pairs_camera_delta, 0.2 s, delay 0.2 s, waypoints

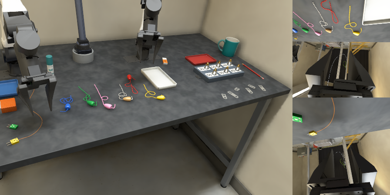R -318 37 752, 31 95 -4, 83 -24 50, 50. L 3 -151 1004, -6 99 -16, 99 8 10, 50. Camera 582, 12 -81 -57

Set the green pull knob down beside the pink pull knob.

done
